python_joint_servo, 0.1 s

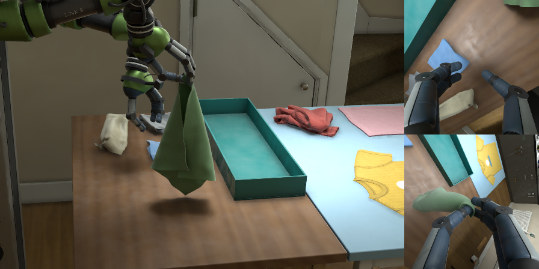R joints 0 -34 140 13 -99 17, 355 -197 342, 71 0 -70, 66 -34 67, 0, tips 0 -4 146, 12 8 148, -12 5 147. L joints -34 -18 102 30 -84 67, 296 33 143, 26 0 -97, -74 -65 -19, 36, tips 0 27 145, 12 -26 147, -12 -26 146. Torso joints 835. Base. Camera 127 -1543 788, 18 90 -39, 98 -18 4
right.servo_j([0.004, -0.586, 2.448, 0.229, -1.735, 0.304])
right.gripper.move(0.000)
right.move_thumb(0.000, -0.004, 0.146)
right.move_index(0.012, 0.008, 0.148)
right.move_middle(-0.012, 0.005, 0.147)
left.servo_j([-0.589, -0.322, 1.778, 0.529, -1.467, 1.174])
left.gripper.move(0.036)
left.move_thumb(0.000, 0.027, 0.145)
left.move_index(0.012, -0.026, 0.147)
left.move_middle(-0.012, -0.026, 0.146)
torso.move(0.835)
base.move(0.000, 0.000, 0.000)

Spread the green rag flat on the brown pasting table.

right.servo_j([0.016, -0.580, 2.446, 0.246, -1.743, 0.318])
right.move_thumb(0.000, 0.011, 0.138)
right.move_index(0.012, -0.005, 0.142)
right.move_middle(-0.012, -0.007, 0.141)
left.gripper.move(0.037)
left.move_middle(-0.012, -0.027, 0.146)
